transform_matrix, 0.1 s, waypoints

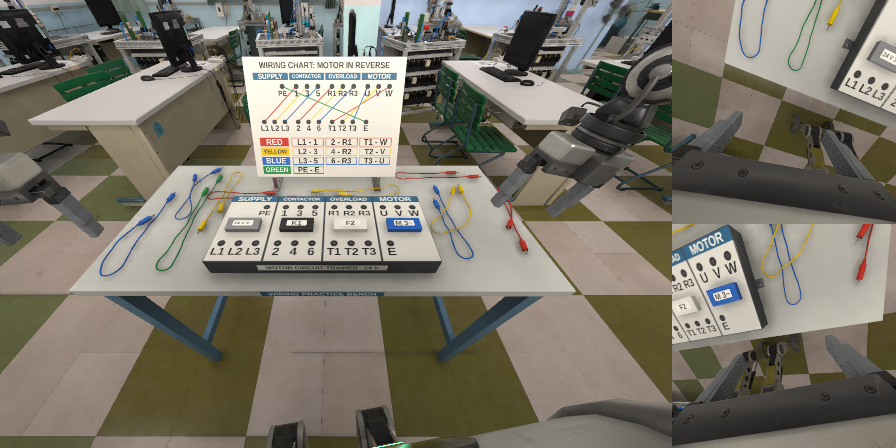R 378 -406 224, 2 20 -98, -14 -97 -20, 110. L 410 400 236, 0 0 -100, 0 -100 0, 110. Base. Head -8 47. Camera 119 -11 500, 68 -9 -73, -14 -99 0
right matrix: 0.990 -0.140 0.023 0.378 -0.142 -0.970 0.196 -0.406 -0.005 -0.197 -0.980 0.224; gripper: 0.110
left matrix: 1.000 0.000 0.001 0.410 0.000 -1.000 0.000 0.400 0.001 0.000 -1.000 0.236; gripper: 0.110
base: 0.000 0.000 0.000
head: -0.138 0.814

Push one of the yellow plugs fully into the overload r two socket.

right matrix: 0.997 -0.077 0.006 0.394 -0.077 -0.988 0.134 -0.398 -0.005 -0.134 -0.991 0.226
left matrix: 1.000 0.000 0.000 0.411 0.000 -1.000 0.000 0.400 0.000 0.000 -1.000 0.236
